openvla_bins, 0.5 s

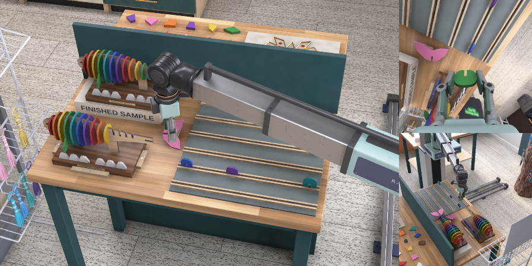R -84 -5 1771, 4 71 70, 23 68 -70, 44. Base. Camera 1384, -4 -71 -70

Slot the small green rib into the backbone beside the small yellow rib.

46 102 132 131 172 174 92 128 128 128
